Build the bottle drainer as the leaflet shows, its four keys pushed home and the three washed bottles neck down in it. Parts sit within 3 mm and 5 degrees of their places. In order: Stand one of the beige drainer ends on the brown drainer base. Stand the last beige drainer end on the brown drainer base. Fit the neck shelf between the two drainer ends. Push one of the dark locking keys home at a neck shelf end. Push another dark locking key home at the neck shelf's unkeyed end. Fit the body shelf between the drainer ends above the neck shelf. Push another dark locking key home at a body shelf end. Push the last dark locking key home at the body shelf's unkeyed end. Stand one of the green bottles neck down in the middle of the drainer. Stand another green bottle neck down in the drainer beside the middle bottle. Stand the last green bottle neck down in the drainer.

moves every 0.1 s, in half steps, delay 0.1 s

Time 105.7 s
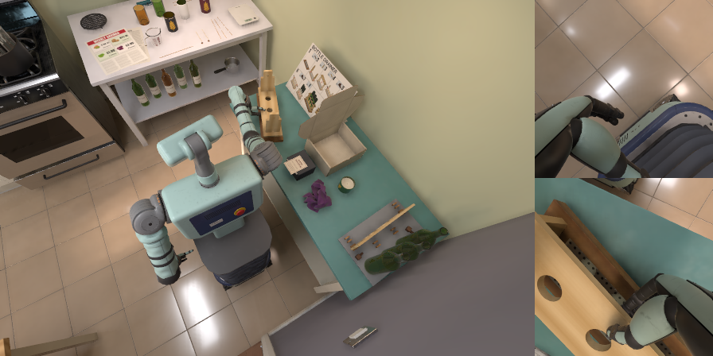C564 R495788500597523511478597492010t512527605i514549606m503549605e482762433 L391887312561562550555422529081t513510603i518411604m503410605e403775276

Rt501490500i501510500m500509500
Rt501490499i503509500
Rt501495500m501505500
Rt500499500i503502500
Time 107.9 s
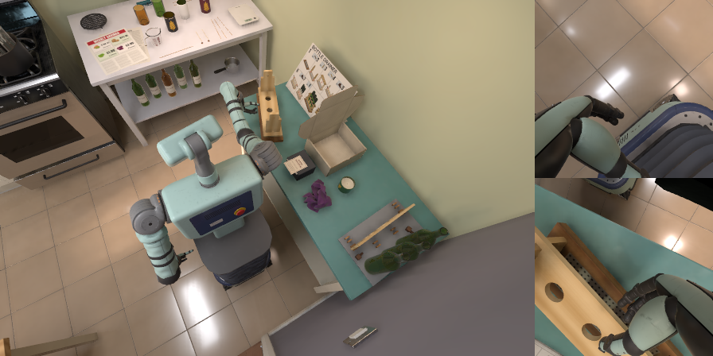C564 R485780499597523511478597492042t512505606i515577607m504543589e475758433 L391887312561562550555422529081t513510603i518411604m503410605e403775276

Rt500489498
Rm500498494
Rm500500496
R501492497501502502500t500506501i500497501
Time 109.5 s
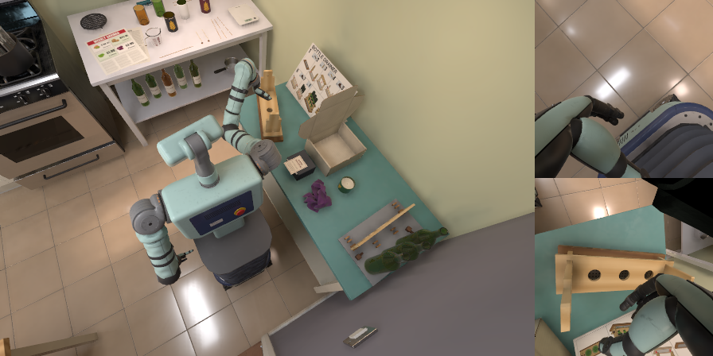C564 R503733474576558469475569568025t513513605i512564605m505536562e454742432 L391887312561562550555422529081t513510603i518411604m503410605e403776276

R571420414530540513500t501510498i501490498m500500499e486426524
R574424411530540513500t500502500i500497500m500500501
R577430409530540513500i500502500m500500501
R581434407529538511500t500496501
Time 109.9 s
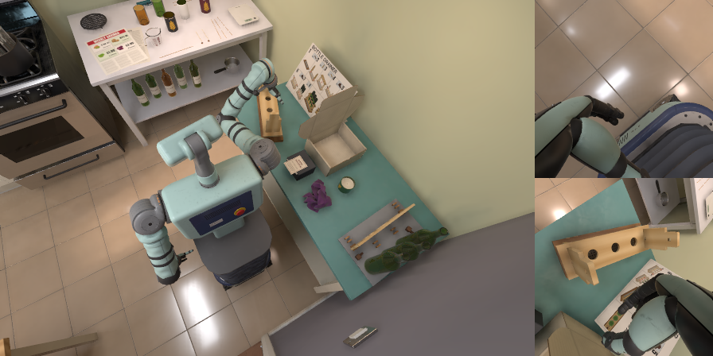C564 R516719458560572465489550586015t513520604i513557604m505536561e453729437 L391887312561562550555422529081t513510603i518411604m503410605e403775276

R582438406529538511500t500498500
R584444405530540513500
R589448405530540513500
R590452404529538511500
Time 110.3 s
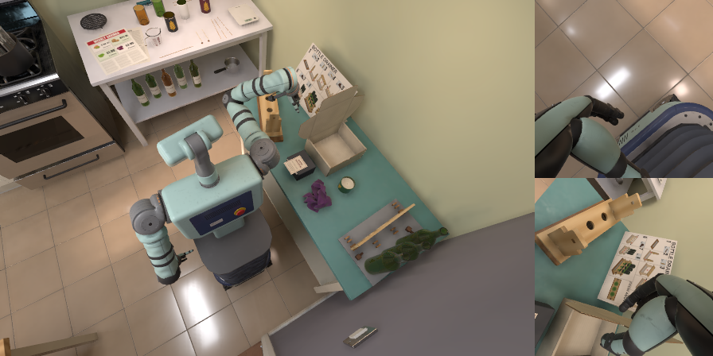C564 R536705435538588471514525596021t513516604i513563605m505536563e470699450 L391887312561562550555422529081t513510603i518411604m503410605e403775276

R592456403529538511500
R594462402530540513500
R598468401530540513500
R599474403530540513500
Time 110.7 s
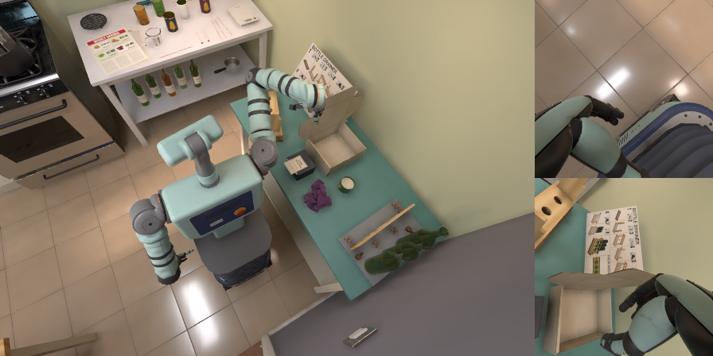C564 R556697414521597485541506591021t513516604i513563605m505536563e500674448 L391887312561562550555422529081t513510603i518411604m503410605e403775276

R600484405532542512500
R602490408532542512500
R601498414532542512500e628482426
R599506419532542512500e613494423
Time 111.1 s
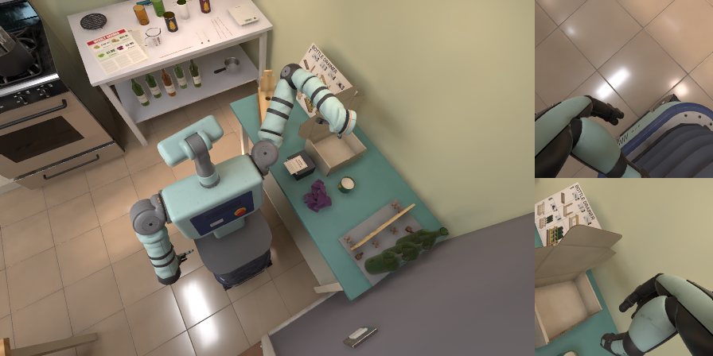C564 R578695395507600505567492574021t513516604i513563605m505536563e531664433 L392887312561562550556422529081t513510603i518411604m503410605e403775276

R597516427532542512500e604514428
R595524433532542512500e597534432
R594534443532542512500
R593546453532542512500
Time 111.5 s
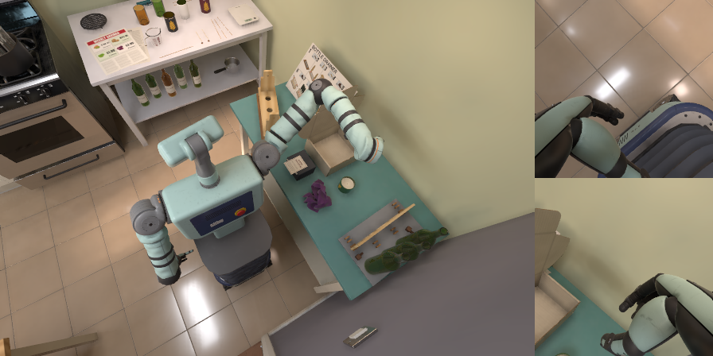C564 R599700380500596529587486546021t513516604i513563605m505536563e553671417 L392887312561562550556422529081t513510603i518411604m503410605e403776276

R590554461534542511500
R586564470534542511500
R582574482534544511500
R577580494532544512500
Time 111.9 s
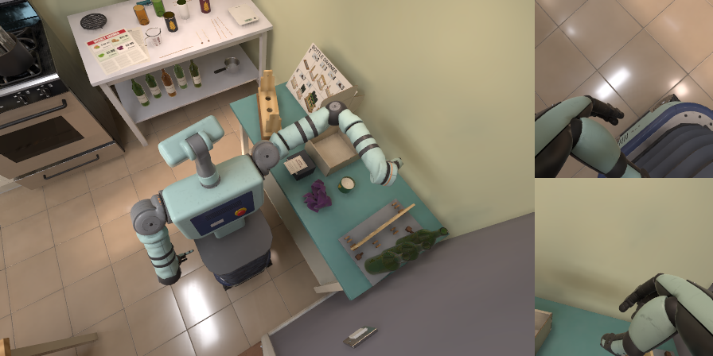C564 R617711374501587550598489518021t513516604i513563605m505536563e562682410 L392887312561562550556422529081t513510603i518411604m503410605e403775276

R567580506529538511500
R555574513523532508500
R538554511516524505500
R524534510511518503500
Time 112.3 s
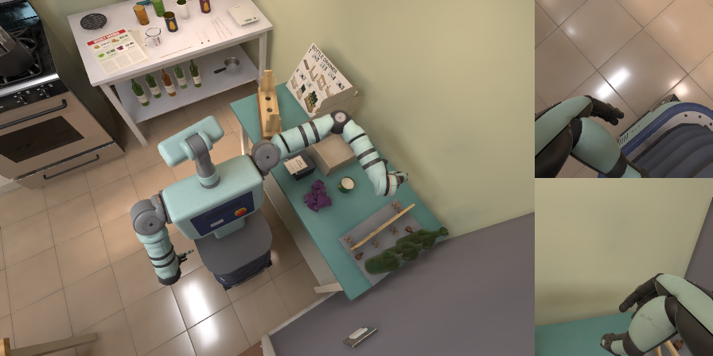C564 R634731375509573567599499487021t513516604i513563605m505536563e566688405 L392887312561562550556422529081t513510603i518411604m503410605e403775276

R510516506
hold
hold
hold
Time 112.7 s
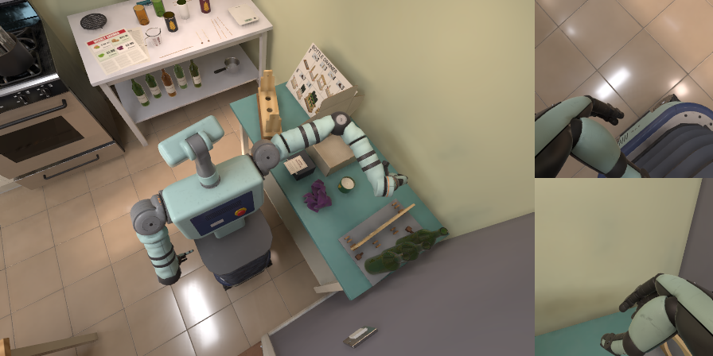C564 R636734376513571569598501482021t513516604i513563605m505536563e566688405 L392887312561562550556422529081t513510603i518411604m503410605e403775276

hold
R497496502
R495494503
hold
hold
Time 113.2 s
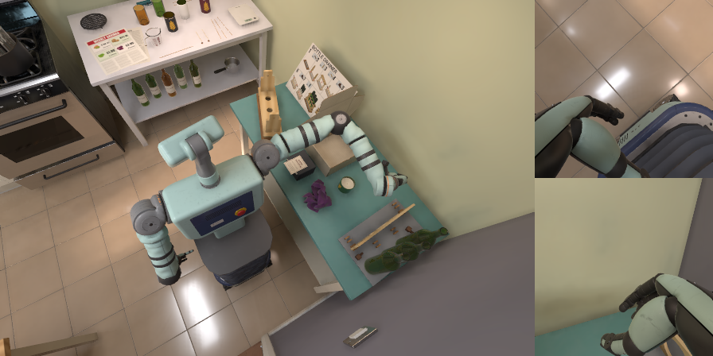C564 R636734377513571569598500481021t513516604i513563605m505536563e566688406 L392887312561562550556422529081t513510603i518411604m503410605e403775276

hold
B501501498
B504503490
B508506478
R492494502 B513509466
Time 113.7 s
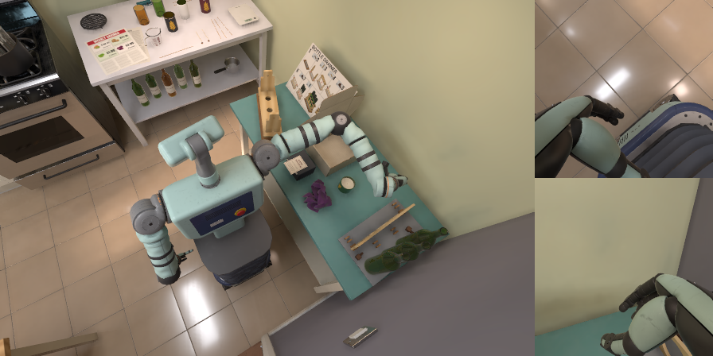C564 R636735373514571569598500479021t513516604i513563605m505536563e566688403 L390887314562562549556422528081t513510603i518411604m503410605e399775279

B518512455
B521514445
B524516438
B527518432
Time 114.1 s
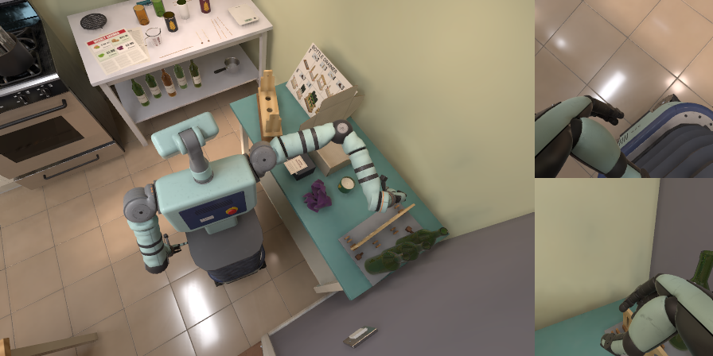C564 R630734350525571566594500465021t513516604i513563605m505536563e565688389 L378887328568562539560422519081t513510603i518411604m503410605e380776294

B528518428
B529518426
B529519426
B528519428
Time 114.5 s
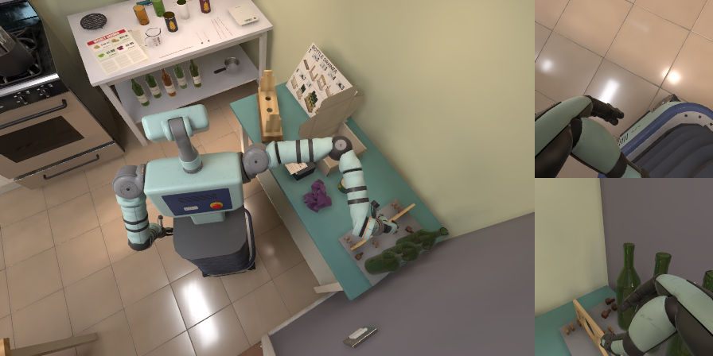C564 R618734322537571560585500447021t513516604i513563605m505536563e563688375 L367887350575562525562422507081t513510603i518411604m503410605e364775313

B526517432
B524515439
B520514448
B516512457
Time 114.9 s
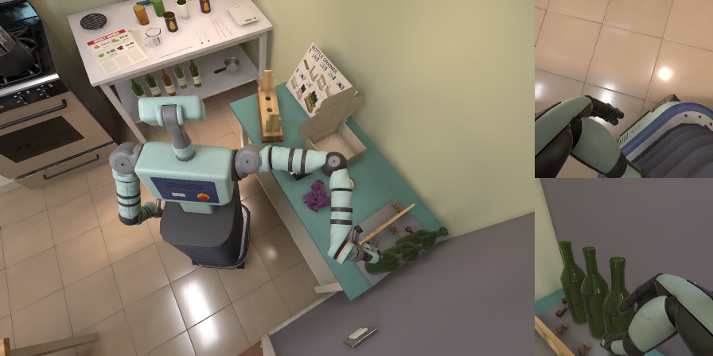C564 R596734293550571550571500429021t513516604i513563605m505536563e554688355 L359887378578562507562422492081t513510603i518411604m503410605e347776344

B512508468
B508505480
hold
hold
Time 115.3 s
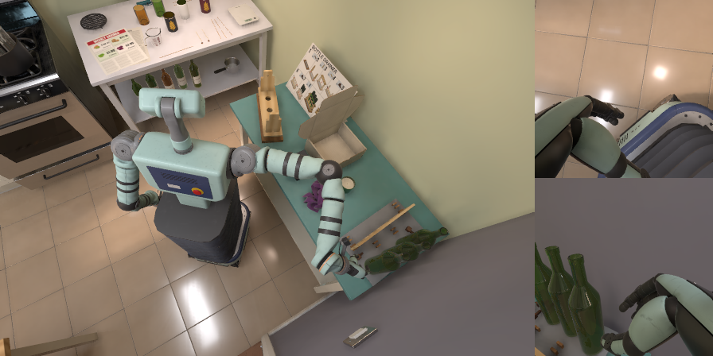C564 R587734284554571545564500423021t513516604i513563605m505536563e552688351 L357887389579562500561422487081t513510603i518411604m503410605e344776354

hold
hold
hold
hold
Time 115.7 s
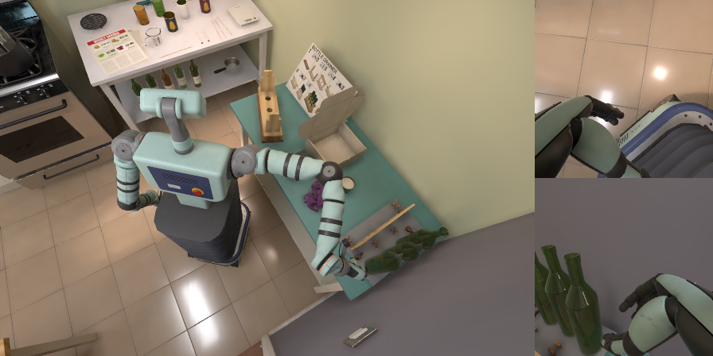C564 R588734283554571545564500423021t513516604i513563605m505536563e552688351 L358887388579562500561422487081t513510603i518411604m503410605e344775353

R506514515500496500500
R514536524498494501500
R522558522498494501500
R527578519499494503500
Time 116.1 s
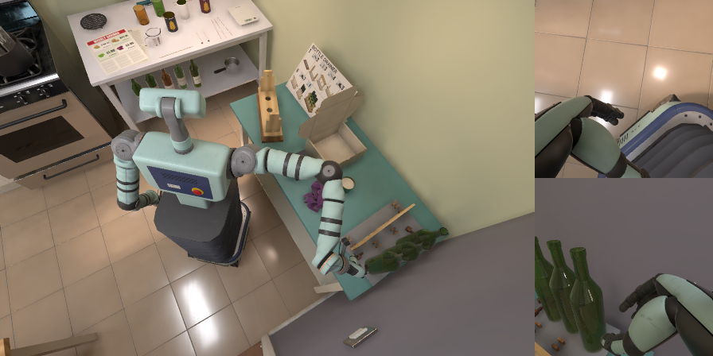C564 R590740287552572546567500425021t513516604i513563605m505536563e552689351 L357887388579562500561422487081t513510603i518411604m503410605e344775353

R529584518498496501500
R527586519
R528584521
R528584521
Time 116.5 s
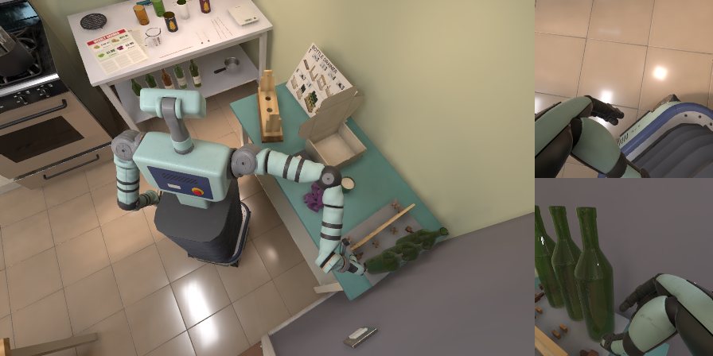C564 R597761291550572548569500427021t513516604i513563605m505536563e552696348 L358887388579562500561422487081t513510603i518411604m503410605e344775353

R527586519499502498500
R527584519
R526576518501504497500
R522568515502506499500
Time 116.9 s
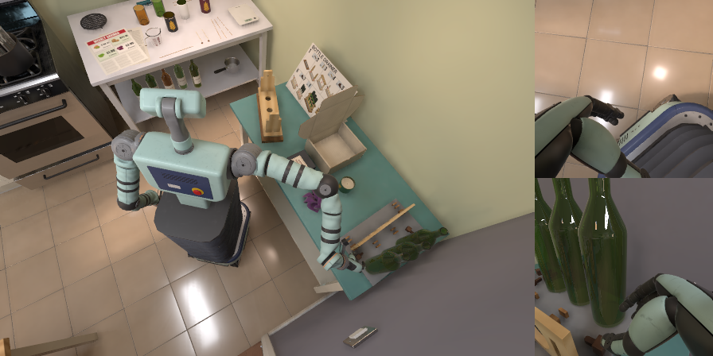C564 R603778294551572548568500427021t513516604i513563605m505536563e551703345 L358887388579562500561422487081t513510603i518411604m503410605e344775353

R516550512500506500500
R509530509e496520489
R503512505499502498500e496508493
Re499500494
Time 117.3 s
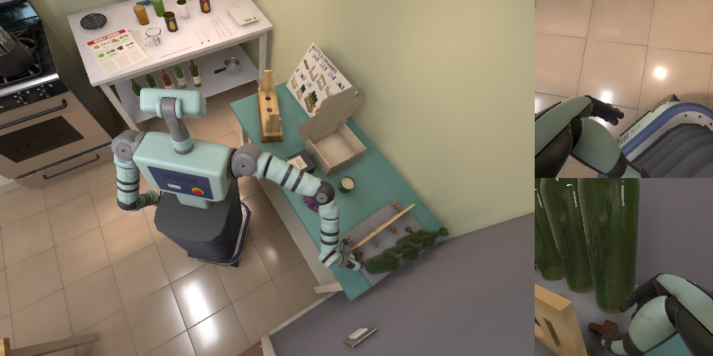C564 R607791297553571546566500425021t513516604i513563605m505536563e550711342 L358887388579562500561422487081t513510603i518411604m503410605e344775353

hold
R498496501
R498500501
R496506497500504500500
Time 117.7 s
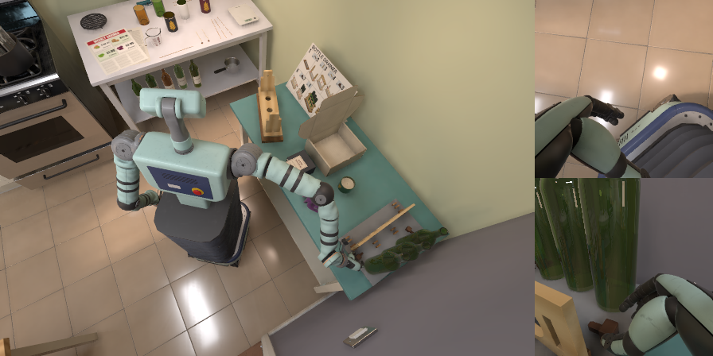C564 R607791297554571546566500424021t513516604i513563605m505536563e550711341 L357887388579562500561422487081t513510603i518411604m503410605e344775353

R497514495
R504518503501502502500
R510516510
R511514512
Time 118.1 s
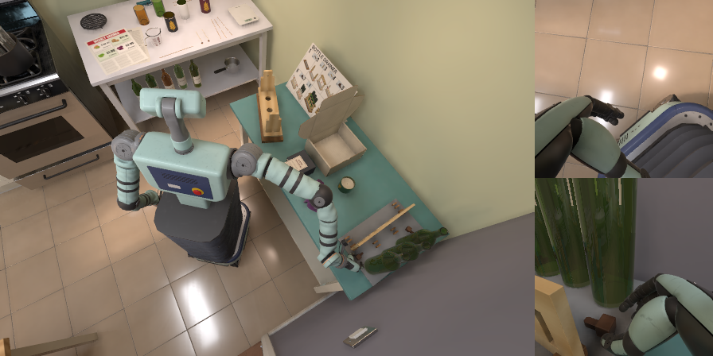C564 R608795297554571546564501423021t513516604i513563605m505536563e549714340 L357887388579562500561422487081t513510603i518411604m503410605e344775353

R510510510
R507502508
R500498504
hold
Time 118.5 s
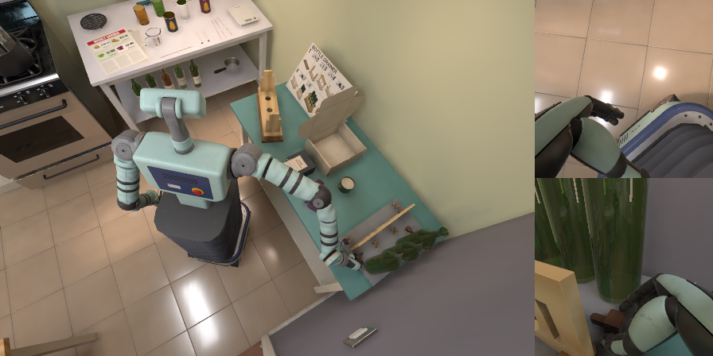C564 R610798298554571545564501423021t513516604i513563605m505536563e548716340 L358887388579562500561422487081t513510603i518411604m503410605e344775353

Rt500503500i500498500
Rt500505500i500496500
Rt500505500
Rt500504500i500496500
Rt500504500i500496500
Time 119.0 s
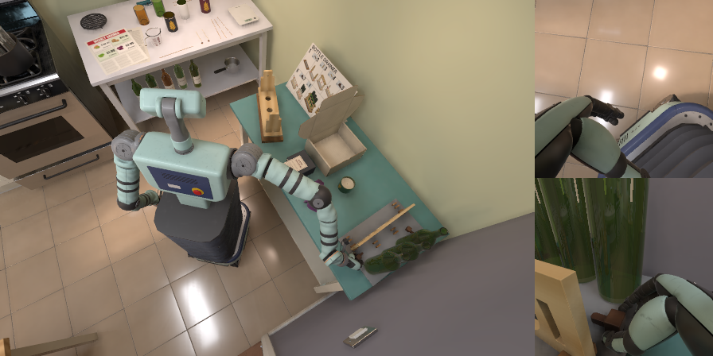C564 R610798298554571545564501423015t513520604i513560605m505536563e548716340 L357887388579562500561422487081t513510603i518411604m503410605e344775353

Rt500504500i500496500
Rt500504500i500496500
Rt500504500i500496500
Rt500501500i500499500
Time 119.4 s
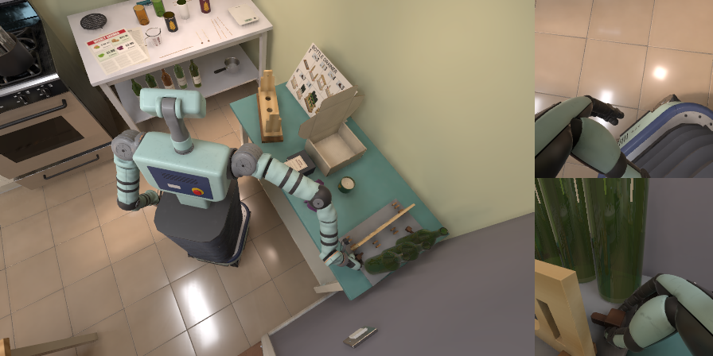C564 R610798298554571545564501423010t513524605i513556606m505536563e548716340 L357887388579562500561422487081t513510603i518411604m503410605e344775353

Rt500505499i501495499m500500498
R498494501t500507498i501492498m500500497
R498484501
R499470503t500508498i501491498m500500497
R499458503m500500497
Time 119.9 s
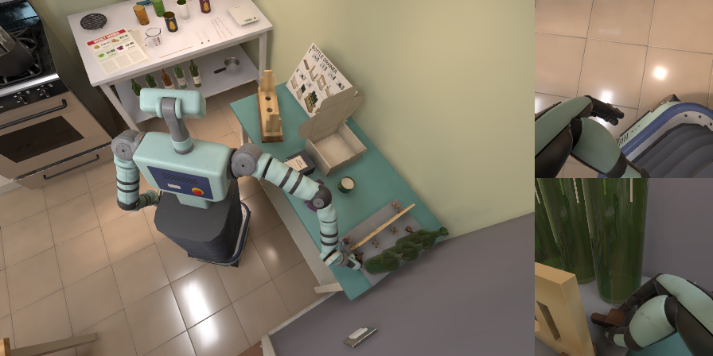C564 R610796298554571545564501423009t513525604i513555605m505537560e549713341 L358887388579562500561422487081t513510603i518411604m503410605e344775353

R498452501
R498454501i501492498m500500497
R499462503
R499478503
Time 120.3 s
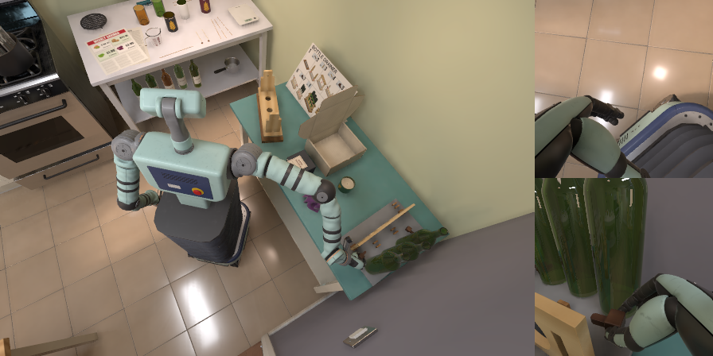C564 R610788298554571545564501423009t513525604i513555605m506537557e551707343 L357887388579562500561422487081t513510603i518411604m503410605e344775353

R498490501t501509498m500500498
hold
hold
R482484492m500501498
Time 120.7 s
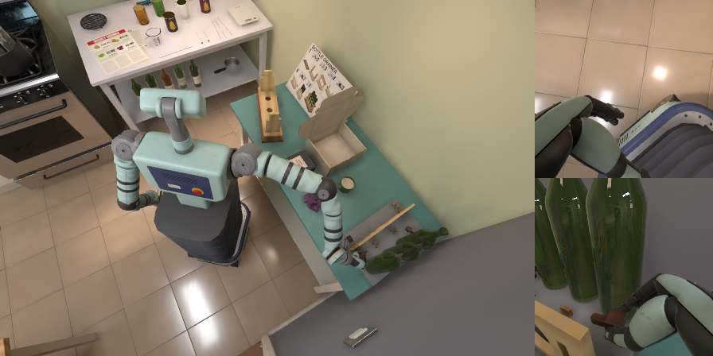C564 R610785298554571545564501423008t513525605i513555605m506537555e551706344 L358887388579562500561422487081t513510603i518411604m503410605e344775353

R462472482
R446462473
R433454466
R429450464
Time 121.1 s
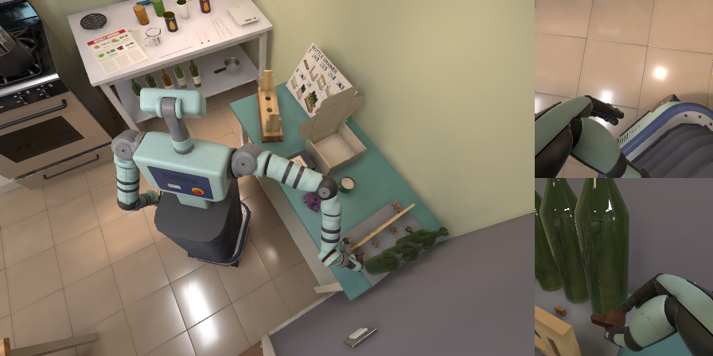C564 R600779293554571545564500423009t513525605i513555605m506538553e551702344 L357887388579562500561422487081t513510603i518411604m503410605e344775353

R428450462
R428450462
R431450463
R435454465
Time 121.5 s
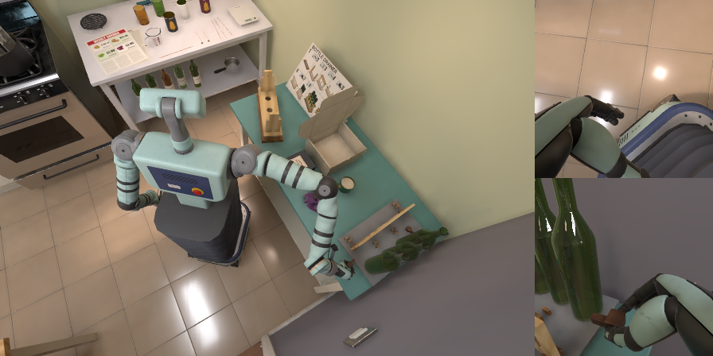C564 R585769284554571545564500423009t513525605i513555605m506538553e550700341 L357887388579562500561422487081t513510603i518411604m503410605e344775353

R442458470
R456468479
R472478486
R485488494
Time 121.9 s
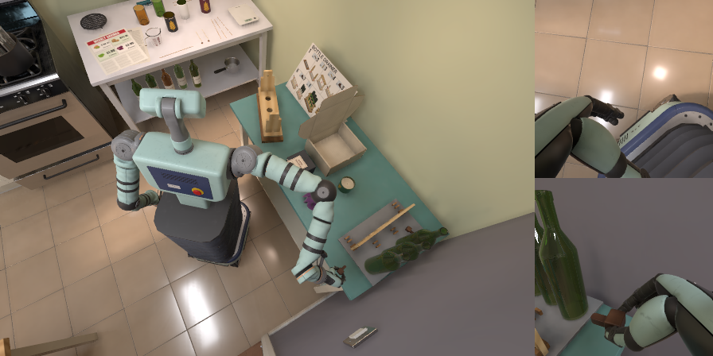C564 R574761278554571545564501423009t513525605i513555605m506538553e548700339 L357887388579562500561422487081t513510603i518411604m503410605e344775353

hold
R499496503
hold
hold
B505502502
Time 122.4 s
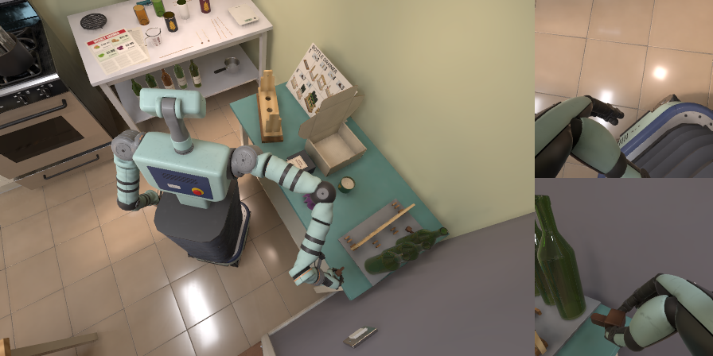C564 R573760277554571545564501423009t513525605i513555605m506538553e548700338 L357887388579562500561422487081t513510603i518411604m503410605e344775353

B512507507
B520511512
B528515516
B536520521
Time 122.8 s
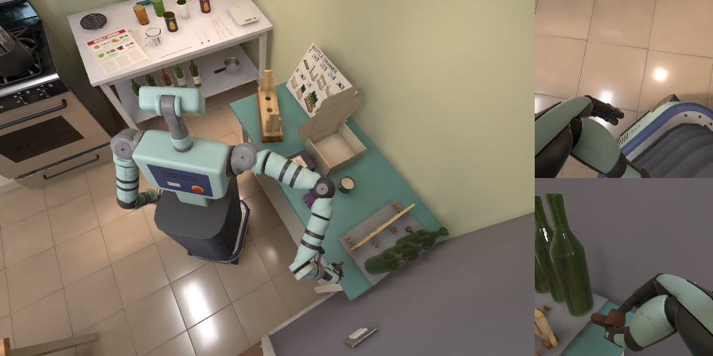C564 R573761288553571547566501425009t513525605i513555605m506538553e546700352 L355887393579562503562422489081t513510603i518411604m503410605e341776360

B542523525
B548526528
B552529530
B555531532
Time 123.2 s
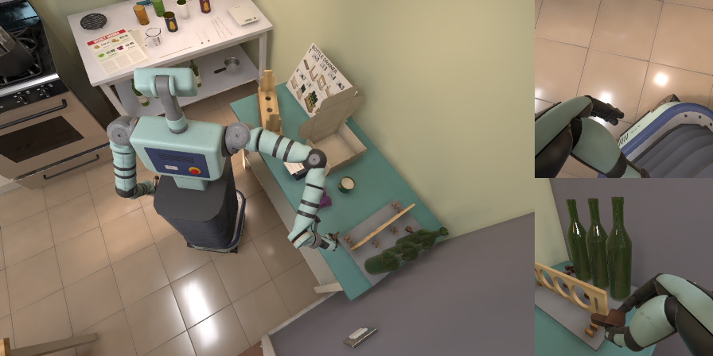C564 R572761322549571551572501430009t513525605i513555605m506538553e539700385 L345887409578562509562422494081t513510603i518411604m503410605e334776376

B557533534
B558533534
B558532534
B556532533
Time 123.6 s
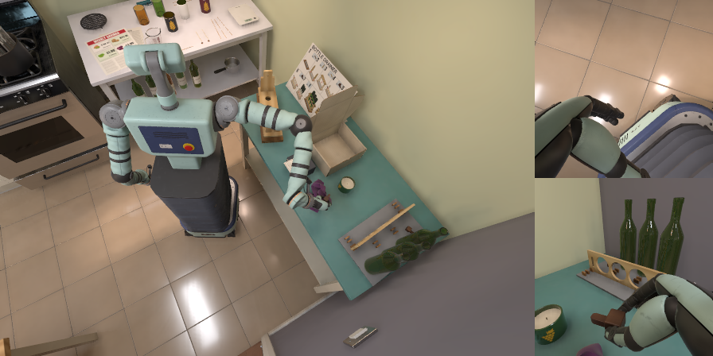C564 R565760366543571556579501438009t513525605i513555605m506538553e526700425 L331887429577562517563422500081t513510603i518411604m503410605e324775394

B553530531
B549527529
B544524526
Rt502508498 B538521522
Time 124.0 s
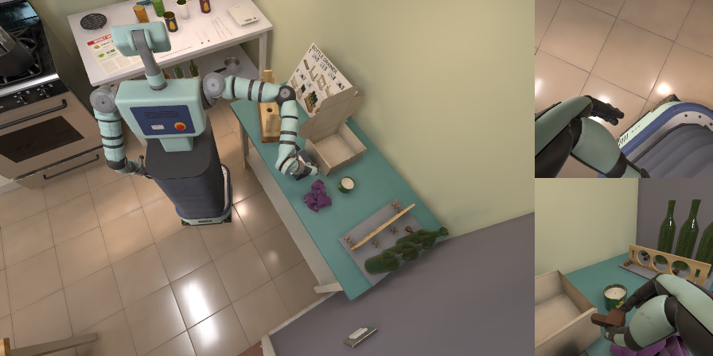C564 R556760405538571559584500446009t513525605i513555605m506538553e512700458 L317887445575562524562422506081t513510603i518411604m503410605e313775409

B531517518
B524513513
B515508509
B507504504
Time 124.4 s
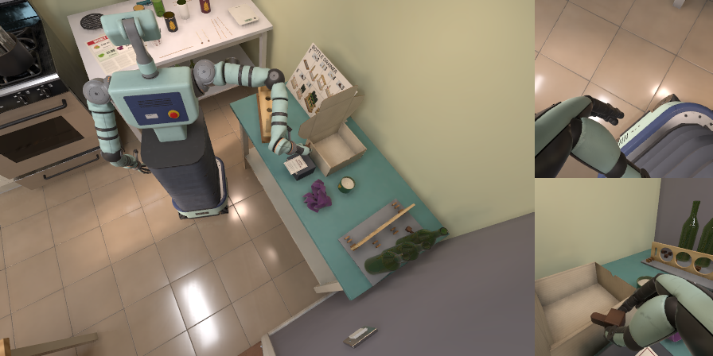C564 R549760424535571561587500450009t514525605i513555605m506538553e505700472 L309887453574562527562422509081t513510603i518411604m503410605e308775415

R503500494501500502500
hold
hold
R497496504
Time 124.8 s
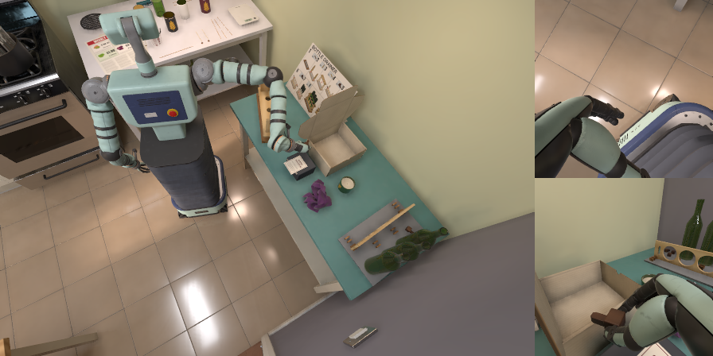C564 R549760426534571562587501451009t514525605i513555605m506538553e504700474 L308887454573562528562422510081t513510603i518411604m503410605e307775416

hold
hold
hold
hold
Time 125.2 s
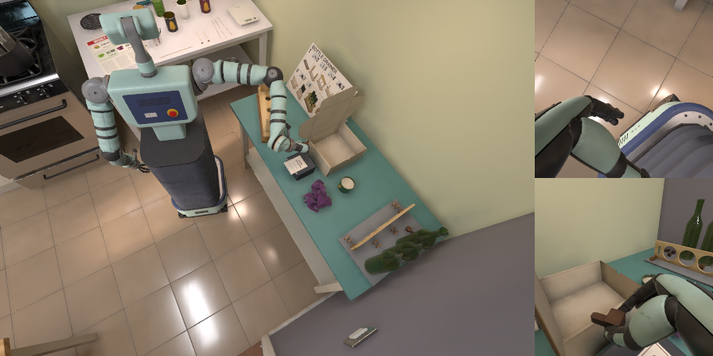C564 R548760426534571562587501451009t514525605i513555605m506538553e504700474 L308887454573562528562422510081t513510603i518411604m503410605e307775416

hold
R476500486498498501500
R452508472497496502500
R429516471494492506500
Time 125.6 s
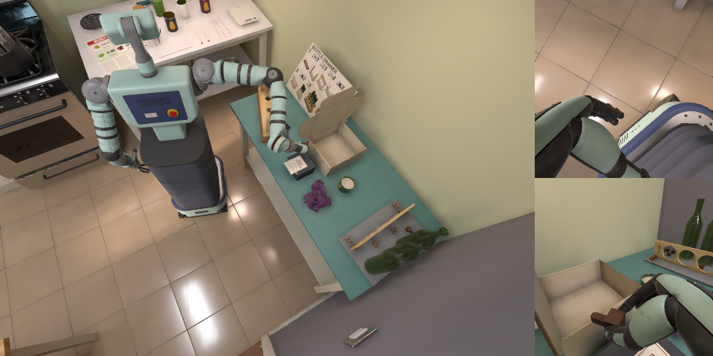C564 R545761424533572561587501452009t514525605i513555605m506538553e504702471 L308887454573562528562422510081t513510603i518411604m503410605e307775416

R409522477493488508500
R401526487495484507500
R399526492495482507500t499508498
R401526498495480507500
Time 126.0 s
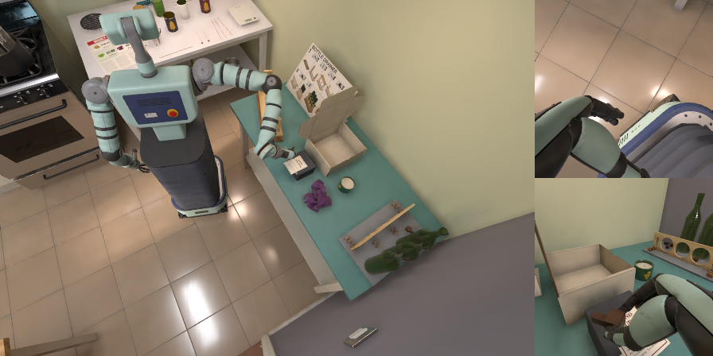C564 R525767419523576560592504460009t514525605i513555605m506538553e502706464 L308887454573562528562422510081t513510603i518411604m503410605e307775416

R400528506496478509500
R401528516498474508500
R407526531501470506500
R422522553504466503500
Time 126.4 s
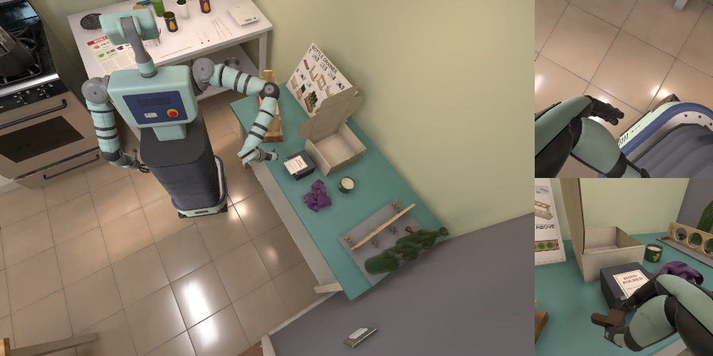C564 R506773420511579560596507474009t513525605i513555605m506538553e500708459 L308887454573562528562422510081t513510603i518411604m503410605e307775416

R443518573506464499500
R476512592508468498500
R504504597509472495500
R526502579509480495500
